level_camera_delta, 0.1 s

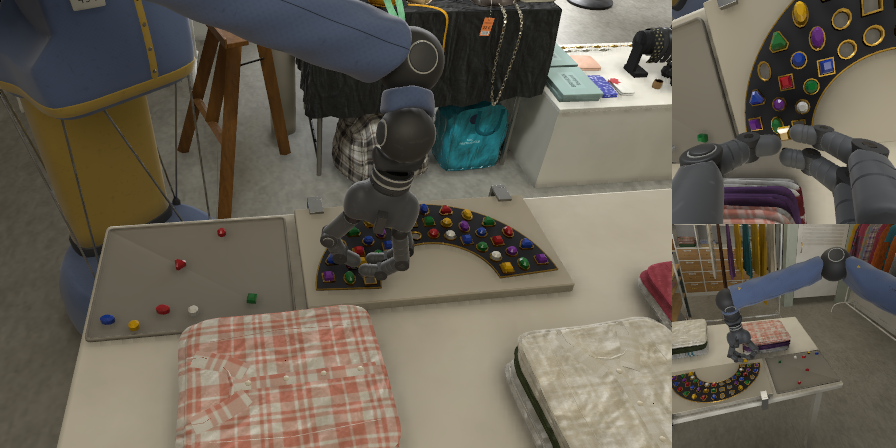R 63 680 665, -17 99 2, 98 17 -11, 3, tips 0 -15 159, 15 16 161, -15 6 159. Base. Camera 725, 2 66 75, 100 -3 0

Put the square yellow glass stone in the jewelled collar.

R515513496500507499498t500502498i500496498m500501500 B500500500
